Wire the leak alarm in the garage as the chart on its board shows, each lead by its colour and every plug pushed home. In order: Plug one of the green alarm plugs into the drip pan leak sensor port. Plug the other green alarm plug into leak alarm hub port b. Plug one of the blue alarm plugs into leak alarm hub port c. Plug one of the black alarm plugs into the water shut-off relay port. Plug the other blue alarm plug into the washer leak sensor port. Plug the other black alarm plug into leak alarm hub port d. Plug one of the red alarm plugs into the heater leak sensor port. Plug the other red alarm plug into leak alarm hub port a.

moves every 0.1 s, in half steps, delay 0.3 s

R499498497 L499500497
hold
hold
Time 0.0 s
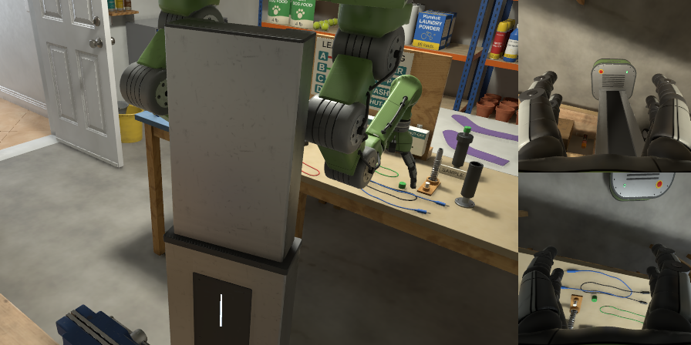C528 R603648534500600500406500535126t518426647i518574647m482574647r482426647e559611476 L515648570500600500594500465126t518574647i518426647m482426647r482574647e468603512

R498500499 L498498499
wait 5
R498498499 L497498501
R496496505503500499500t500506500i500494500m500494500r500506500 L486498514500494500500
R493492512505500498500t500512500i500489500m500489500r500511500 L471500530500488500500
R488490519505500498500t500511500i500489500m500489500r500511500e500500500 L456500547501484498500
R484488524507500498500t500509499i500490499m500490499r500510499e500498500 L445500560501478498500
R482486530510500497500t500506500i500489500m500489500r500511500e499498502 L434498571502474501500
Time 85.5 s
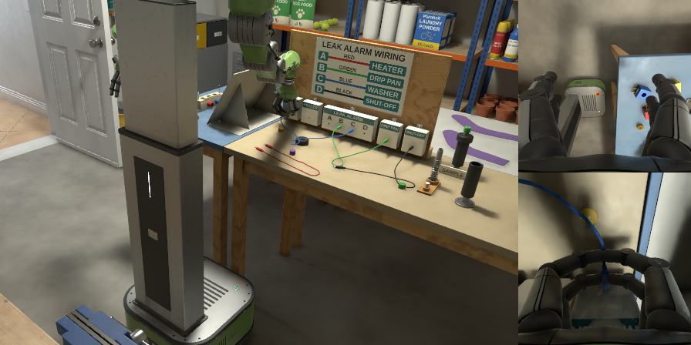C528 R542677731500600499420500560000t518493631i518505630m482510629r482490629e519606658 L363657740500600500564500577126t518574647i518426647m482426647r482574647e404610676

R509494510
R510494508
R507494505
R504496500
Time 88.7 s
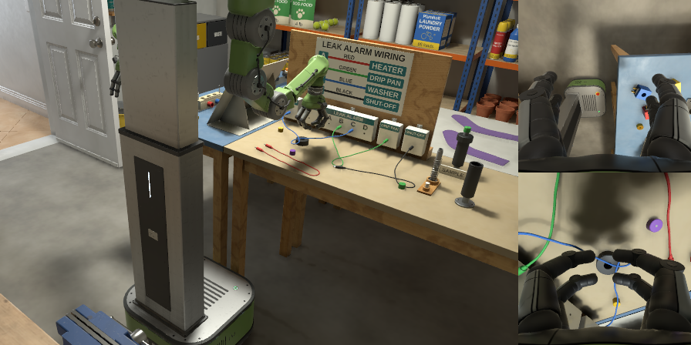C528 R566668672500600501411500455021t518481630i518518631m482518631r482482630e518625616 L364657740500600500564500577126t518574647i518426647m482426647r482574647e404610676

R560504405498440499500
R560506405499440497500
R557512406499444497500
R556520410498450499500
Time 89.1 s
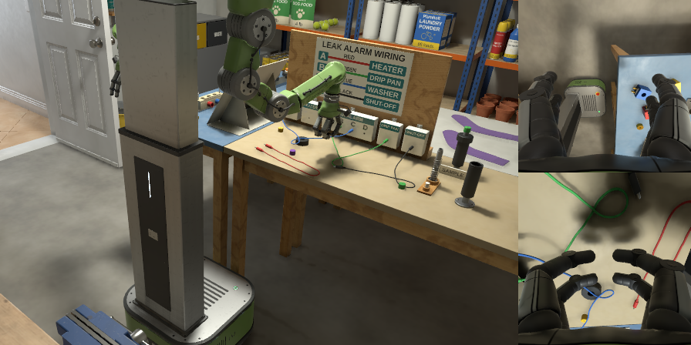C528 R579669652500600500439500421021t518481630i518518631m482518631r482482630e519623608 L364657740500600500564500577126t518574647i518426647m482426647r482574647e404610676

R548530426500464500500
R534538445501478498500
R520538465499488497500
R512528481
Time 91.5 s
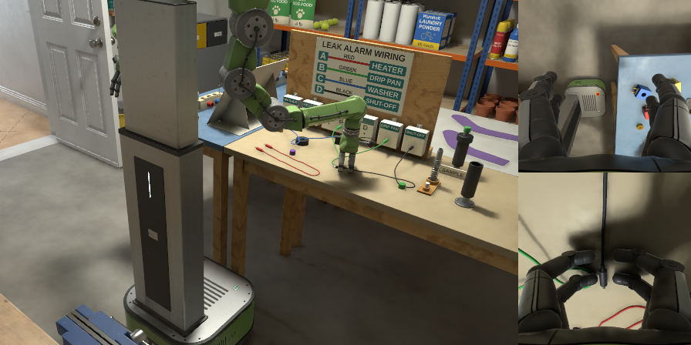C528 R594689626501600509480509402021t518481630i518518631m482518631r482482630e520628599 L364657740500600500564500577126t518574647i518426647m482426647r482574647e404610676

R498504499
hold
Rt500503500i500498500m500498500r500503500
Rt500505500i500496500m500496500r500505500
R498504499500498500500
Rt500504500i500496501m500496501r500505500
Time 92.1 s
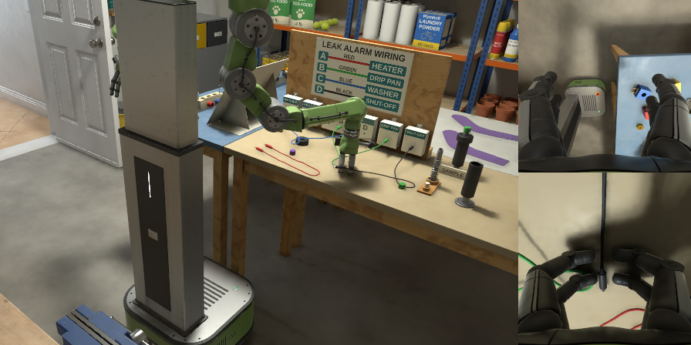C528 R594690626502600509480509402020t518482630i518517630m482518630r482482630e520628599 L364657740500600500564500577126t518574647i518426647m482426647r482574647e404610676

Ri500496501m500496501r500505500
Rt500503500i500496501m500496501r500505500
Rt500503500i500496500m500501500r500499500
Rt500504500i500495500m500501500
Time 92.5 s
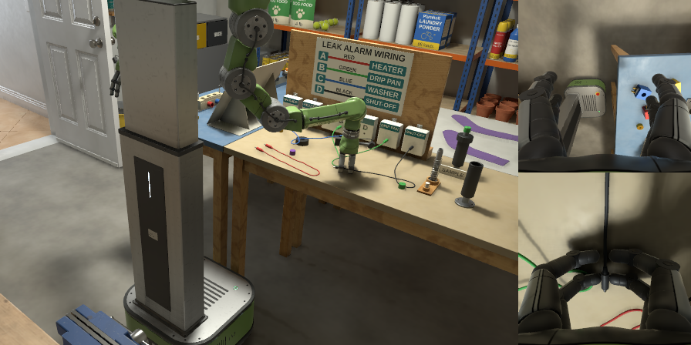C528 R594690626502600508481509402010t518487630i518513630m482513630r482488631e520628599 L364657740500600500564500577126t518574647i518426647m482426647r482574647e404610676

Rt500504500i500495500r500499499
Rt500504500i500496501
Rt500504500i500495500
Rt500505499
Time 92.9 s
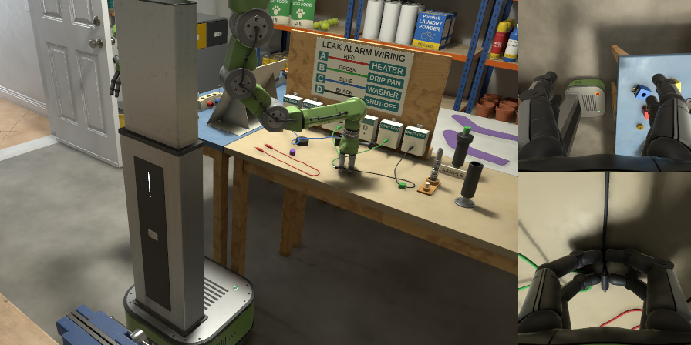C528 R594690626502600509481509402000t518491631i518508630m482513630r482487631e520628599 L364657740500600500564500577126t518574647i518426647m482426647r482574647e404610676

Rt500504497i500494496m500495498r500506497
Rt500511492i500484489m500484492r500516491
R499502497499500502500t500516487i500476481m500476484r500524484
R499496497497500501500t501518486i500474479m500476483r500524483
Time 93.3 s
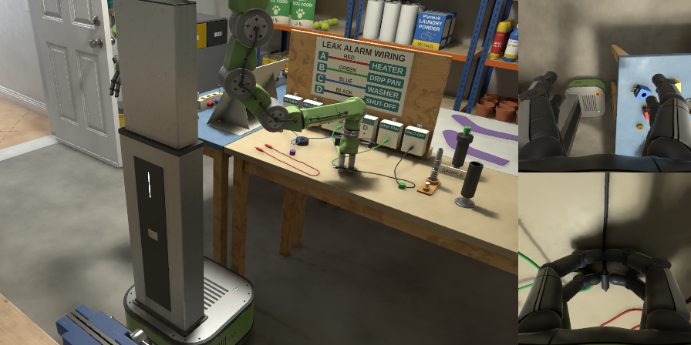C528 R594690626502600509481509402000t518492632i518507631m482513630r482487630e519628599 L364657740500600500564500577126t518574647i518426647m482426647r482574647e404610676

R498486499493500502500
R498472499489500502500
R500462500489500502500
R500474500492500503500
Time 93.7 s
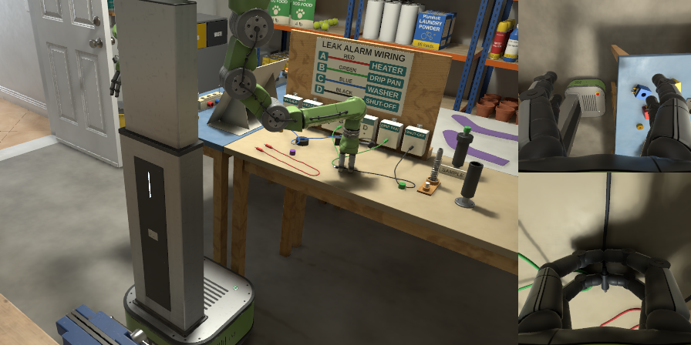C528 R594690626502600507481507402000t518493631i518506630m482511629r482490629e520628599 L364657740500600500564500577126t518574647i518426647m482426647r482574647e404610676

hold
R499498497
hold
hold
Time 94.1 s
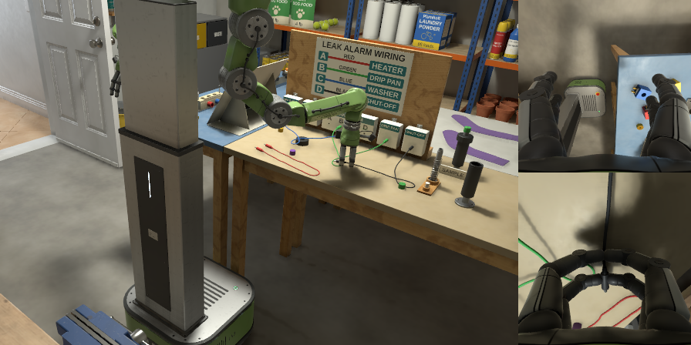C528 R594684626500600500481500402000t519493631i518506630m482511629r482490629e522625600 L364657740500600500564500577126t518574647i518426647m482426647r482574647e404610676

hold
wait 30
R513484516501518498500
R527464536499536497500
R538446557498552499500
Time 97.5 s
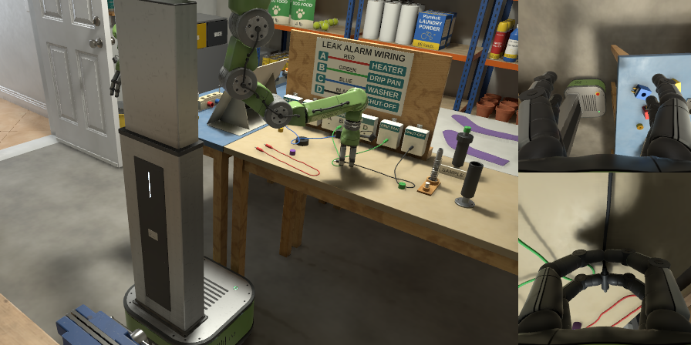C528 R594684626499600500481500402000t519493631i518506630m482511629r482490629e522625600 L364657740500600500564500577126t518574647i518426647m482426647r482574647e404610676

R544436570500566500500
R538434579500572500500t500517486
R525440580500574500500m500476483
R503454581503574499500
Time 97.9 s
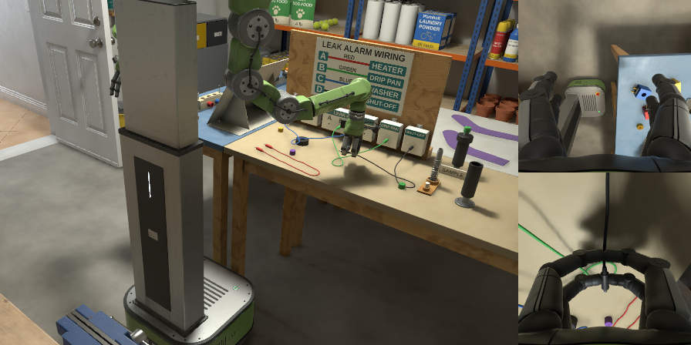C528 R600675635500600499452500412000t519494631i518506630m482511629r482490629e528623604 L364657740500600500564500577126t518574647i518426647m482426647r482574647e404610676

R489468579503572499500
R486486565500572500500
R492498548500574500500
R502508535502574501500
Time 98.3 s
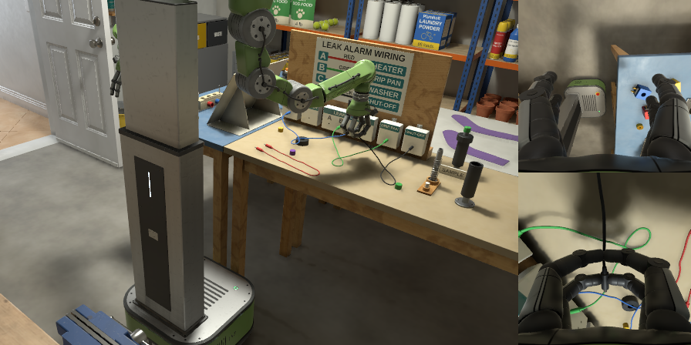C528 R604664653500600499413500450000t519494631i518505630m482510629r482489629e538616614 L364657740500600500564500577126t518574647i518426647m482426647r482574647e404610676

R509512527503572499500
R513518522501572498500
R517522522500572500500
R526526521502564501500
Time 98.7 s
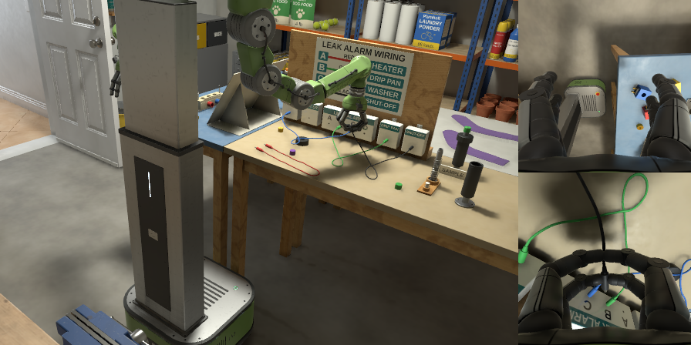C528 R603665664500600499400500503000t518494631i518505630m482510629r482489629e541616621 L364657740500600500564500577126t518574647i518426647m482426647r482574647e404610676

R533532519503552499500t500518486i500475480
R535534515501532498500r500525482
R532530510501514498500
R526520506i500474479
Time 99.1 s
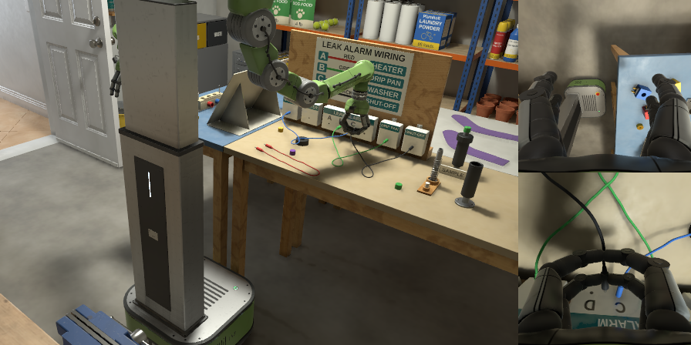C528 R608670669499600499414500550000t519494631i518505630m482510629r482489629e545615625 L364657740500600500564500577126t518574647i518426647m482426647r482574647e404610676

R515512501t500518485
R507504498
hold
R499498497
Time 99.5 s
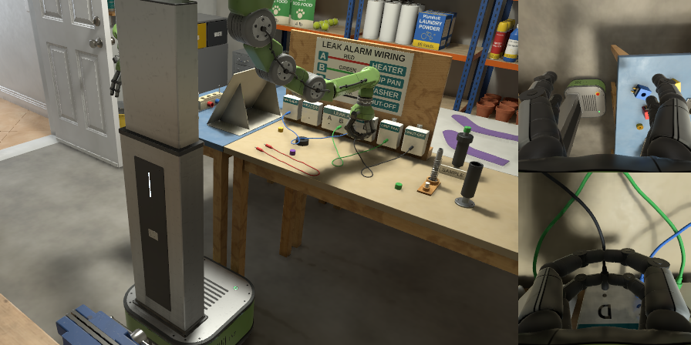C528 R615676672499600499419500559000t518494631i518505631m482510629r482490630e551611628 L364657740500600500564500577126t518574647i518426647m482426647r482574647e404610676

hold
hold
R501500503
R502500507502502501500
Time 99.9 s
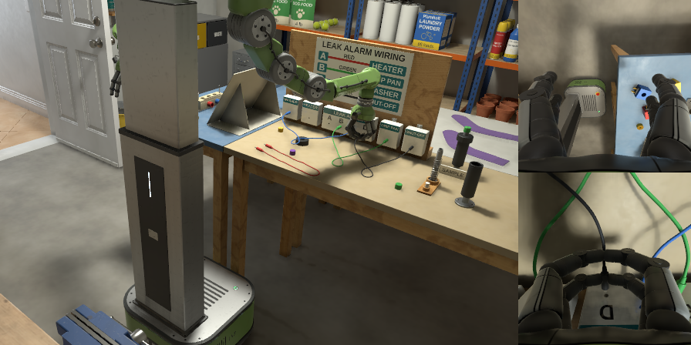C528 R615677672500600499419500559000t518494631i518505631m482510629r482490630e551611628 L364657740500600500564500577126t518574647i518426647m482426647r482574647e404610676

R503500508
R504498506
R504496506
R506496507
R504496506
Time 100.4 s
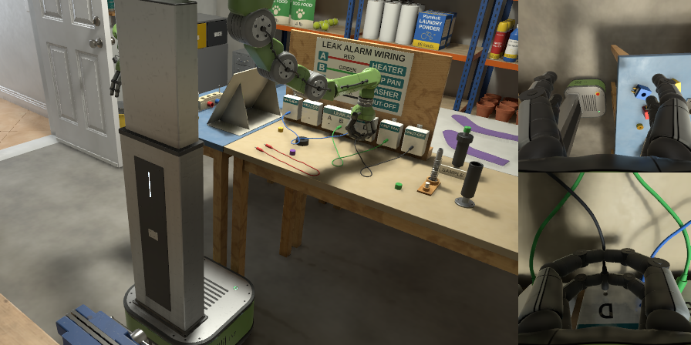C528 R616677673500600500420500560000t519494631i518505631m482510629r482490630e552610629 L364657740500600500564500577126t518574647i518426647m482426647r482574647e404610676

R506494507
R509494510
R510496512
R512494513
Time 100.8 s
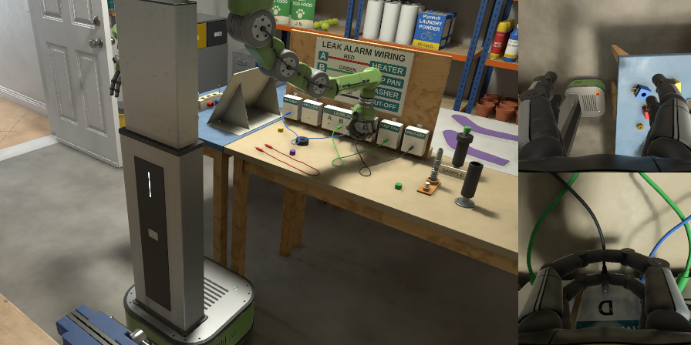C528 R616677674499600500420499560000t519494631i518505631m482510629r482490630e554608630 L364657740500600500564500577126t518574647i518426647m482426647r482574647e404610676

R513494516
R511496515
hold
hold
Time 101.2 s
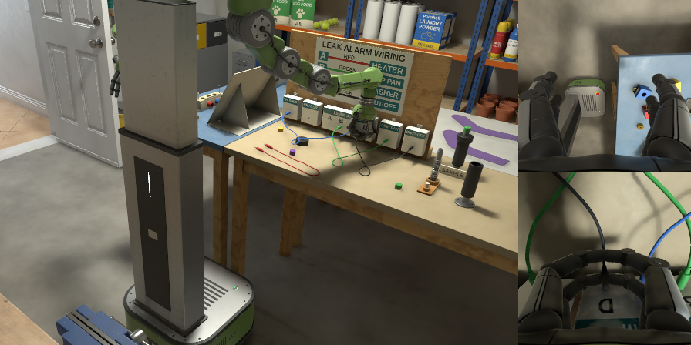C528 R617677676499600500420499560000t519494631i518505631m482511630r482490630e556605632 L364657739500600500564500577126t518574647i518426647m482426647r482574647e404610676

R506496507
R504496501
R501498498
R497498497m500475482
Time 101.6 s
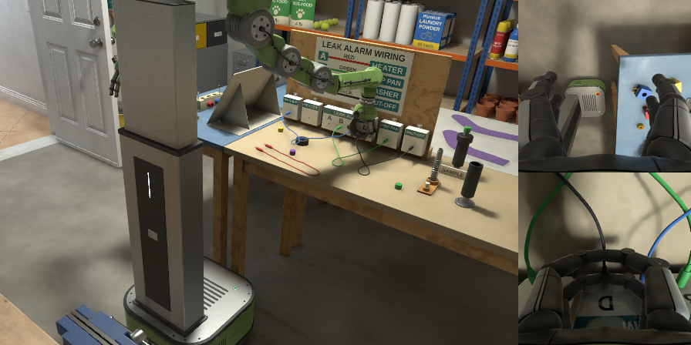C528 R618677676499600500420499560000t519494631i518505631m482511629r482490630e556603633 L363657739500600500564500577126t518574647i518426647m482426647r482574647e404610676

hold
R499498497r500525482
hold
hold
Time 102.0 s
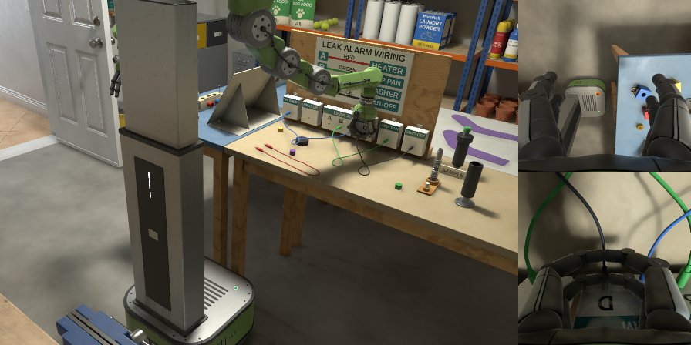C528 R618677676500600500420500560000t519494631i518505631m482510629r482490630e555606632 L364657740500600500564500577126t518574647i518426647m482426647r482574647e404610676

hold
hold
R497498497
R498498495
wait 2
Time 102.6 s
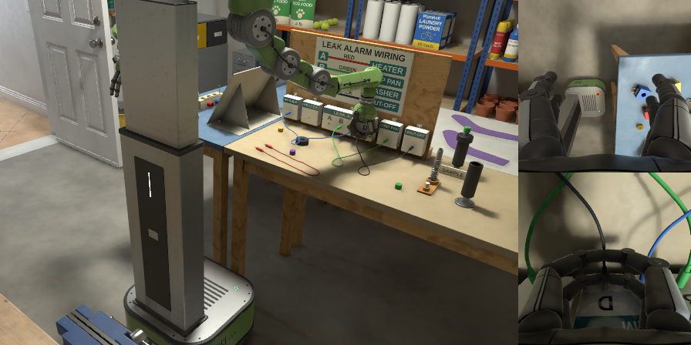C528 R618677676500600500420500560000t519494631i518505631m482510630r482490630e555606632 L364657740500600500564500577126t518574647i518426647m482426647r482574647e404610676

Rt500517486i500475480m500476483
Rt500510491i500483487m500483489r500517489
R498498495t500497497i500500496m500497497r500503497
R498496495t500489500i500511500m500507501r500493501
R496486494t500488500i500513500m500508500r500492500
R491478490501498498500t500491501i500512502m500508501r500492501
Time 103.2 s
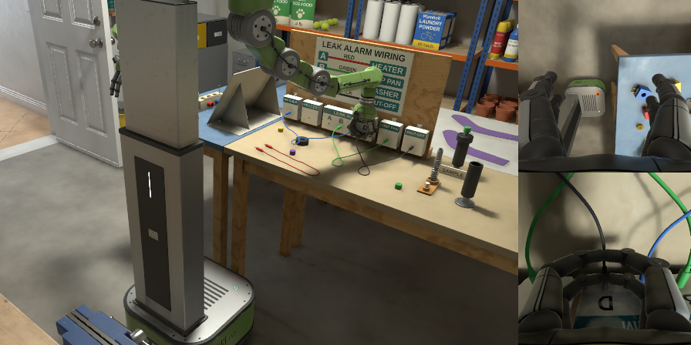C528 R618677676500600500420500560000t519494631i518506631m482511630r482490630e555606631 L364657740500600500564500577126t518574647i518426647m482426647r482574647e404610676

R472472483501490498500t500497500i500505501m500504501r500496501
R446472473500482500500m500501500r500499500
R418472468497472501500t500501500m500499500
R399476468497460501500
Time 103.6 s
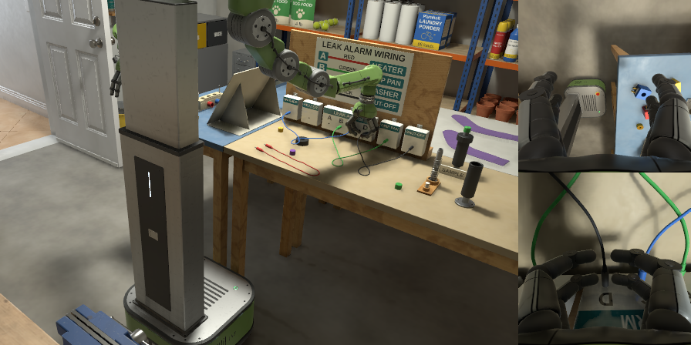C528 R617674675500600500419500559019t518482631i518517630m482518630r482483630e553608630 L364657740500600500564500577126t518574647i518426647m482426647r482574647e404610676

R387484476499450502500
R381492482499446502500
R380500490497442503500
R381504493497440503500
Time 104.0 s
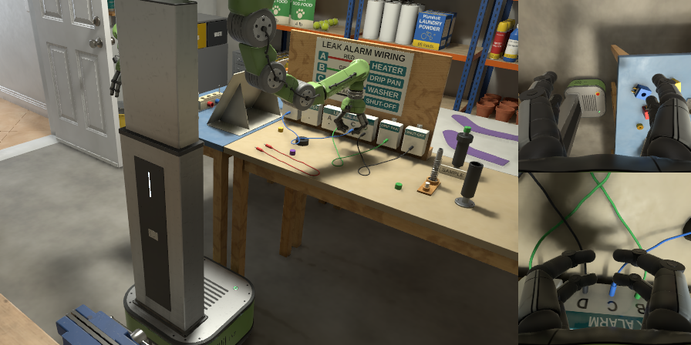C528 R601668669501600500409501542021t518482631i518518631m482518630r482481630e540619623 L364657740500600500564500577126t518574647i518426647m482426647r482574647e404610676

R382506495499440504500
R382508495499440502500
R382506495499440502500
R381508493499440504500
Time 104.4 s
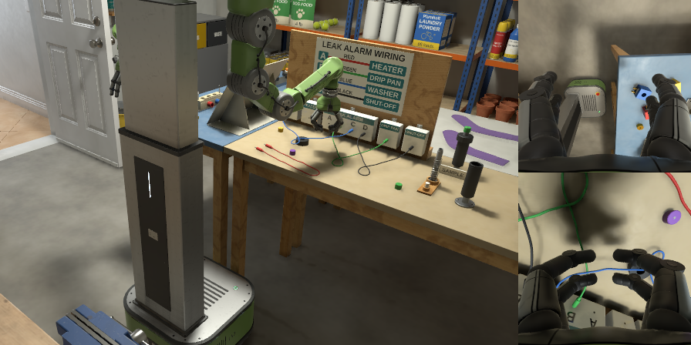C528 R576667667501600500400501501020t518482631i518518631m482518630r482482630e522625614 L364657740500600500564500577126t518574647i518426647m482426647r482574647e404610676

R381514493499442504500
R386522495499446502500
R407532496499460502500
R431540495499476502500
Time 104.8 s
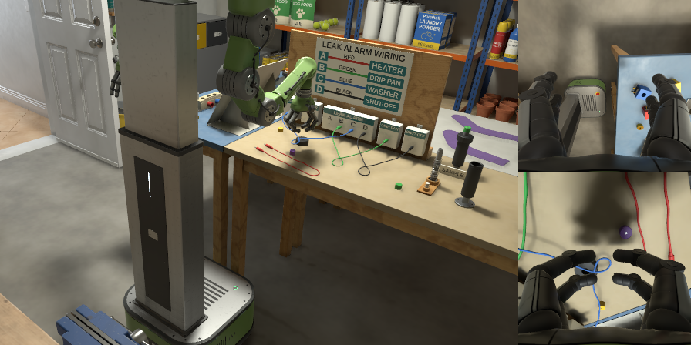C528 R550669666501600500409501458020t518482631i518518631m482518630r482482630e507627604 L364657740500600500564500577126t518574647i518426647m482426647r482574647e404610676

R456540496501488503500
R475532497
R490518498
R497506497
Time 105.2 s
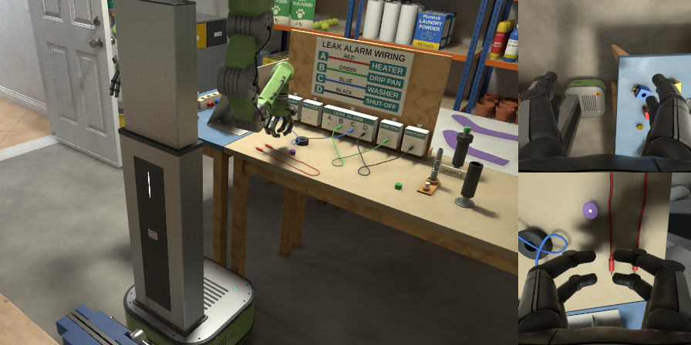C528 R530675665501600500426501433020t518482631i518518631m482518630r482482630e501630596 L363657740500600500564500577126t518574647i518426647m482426647r482574647e404610676

hold
hold
hold
hold
